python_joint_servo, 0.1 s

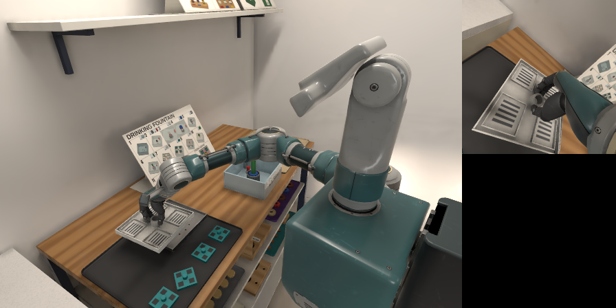R joints 86 17 -89 94 51 -75 69, 584 100 984, 0 0 -100, 98 22 0, 24, tips 15 28 124, 24 67 125, 7 68 125, -10 42 56, -22 41 51. Torso joints 704. Base. Camera -44 392 1565, 61 -63 -48, -73 -68 -3
arm.servo_j([1.493, 0.292, -1.547, 1.638, 0.898, -1.312, 1.206])
arm.gripper.move(0.024)
arm.move_thumb(0.015, 0.028, 0.124)
arm.move_index(0.024, 0.067, 0.125)
arm.move_middle(0.007, 0.068, 0.125)
arm.move_ring(-0.010, 0.042, 0.056)
arm.move_little(-0.022, 0.041, 0.051)
torso.move(0.704)
base.move(0.000, 0.000, 0.000)

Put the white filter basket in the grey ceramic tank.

arm.servo_j([1.499, 0.439, -1.518, 1.739, 0.931, -1.311, 1.148])
arm.gripper.move(0.010)
arm.move_thumb(0.016, 0.045, 0.119)
arm.move_index(0.022, 0.059, 0.123)
arm.move_middle(0.006, 0.059, 0.122)
arm.move_ring(-0.010, 0.043, 0.056)
arm.move_little(-0.021, 0.040, 0.052)
